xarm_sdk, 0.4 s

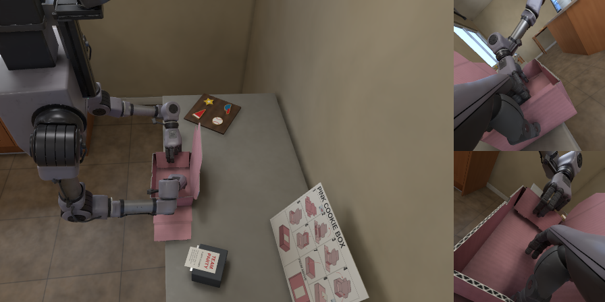R 333 -22 25, 9 0 -100, 28 96 3, 72, tips 16 -6 123, 24 81 125, 5 81 125, -11 40 66, -27 38 59. L 338 154 49, 0 -29 -96, 12 95 -29, 28, tips 15 -27 124, 23 -70 125, 5 -69 125, -12 -43 55, -28 -39 52. Base. Camera 267 -819 1252, 22 61 -76, 97 -24 8
right.set_servo_cartesian([333.1, -21.8, 25.0, 178.5, 4.7, 163.6])
right.set_gripper_position(635)
right.move_thumb(16.0, -5.7, 123.4)
right.move_index(23.6, 81.0, 125.4)
right.move_middle(5.0, 81.1, 125.3)
right.move_ring(-11.3, 39.9, 65.8)
right.move_little(-27.1, 37.7, 59.3)
left.set_servo_cartesian([338.1, 154.3, 48.5, -163.0, 2.0, 173.2])
left.set_gripper_position(249)
left.move_thumb(15.5, -26.6, 123.9)
left.move_index(22.6, -70.2, 125.2)
left.move_middle(5.0, -69.4, 125.4)
left.move_ring(-11.8, -43.0, 55.0)
left.move_little(-27.5, -39.2, 52.3)
base.move(0.0, 0.0, 0.0)

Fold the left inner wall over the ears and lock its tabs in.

right.set_servo_cartesian([335.5, -16.8, 93.8, 177.2, 4.2, 163.3])
right.set_gripper_position(590)
right.move_thumb(14.7, 5.9, 124.5)
right.move_index(24.3, 86.7, 125.4)
right.move_middle(5.0, 87.2, 125.3)
right.move_ring(-11.4, 39.9, 65.2)
right.move_little(-27.1, 37.7, 59.4)
left.set_servo_cartesian([334.5, 156.5, 32.4, -163.6, -0.2, 173.6])
left.set_gripper_position(112)
left.move_thumb(15.3, -27.1, 123.6)
left.move_index(22.7, -67.9, 124.9)
left.move_middle(5.0, -63.7, 124.4)
left.move_ring(-11.5, -42.0, 57.4)
left.move_little(-27.1, -38.6, 52.4)
